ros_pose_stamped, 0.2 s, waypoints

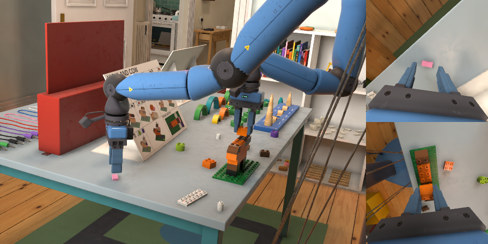R 320 -12 136, 0 0 -100, 100 6 0, 31. L 595 272 44, 0 0 -100, 67 -74 0, 52. Base. Camera -66 1207 520, 42 -86 -29, -89 -46 7
right_pose: {position: {x: 0.3199, y: -0.0125, z: 0.1357}, orientation: {x: -0.685, y: -0.728, z: 0.000, w: 0.001}}
right_gripper: {position: 0.0306}
left_pose: {position: {x: 0.5947, y: 0.2715, z: 0.0439}, orientation: {x: 0.933, y: 0.361, z: 0.000, w: 0.001}}
left_gripper: {position: 0.0519}
base: {forward: 0.0000, left: 0.0000, turn_left: 0.000}

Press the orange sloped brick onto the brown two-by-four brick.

right_pose: {position: {x: 0.3202, y: -0.0126, z: 0.1306}, orientation: {x: -0.693, y: -0.721, z: 0.001, w: 0.001}}
right_gripper: {position: 0.0000}
left_pose: {position: {x: 0.5944, y: 0.2712, z: 0.0445}, orientation: {x: 0.933, y: 0.361, z: 0.000, w: 0.001}}
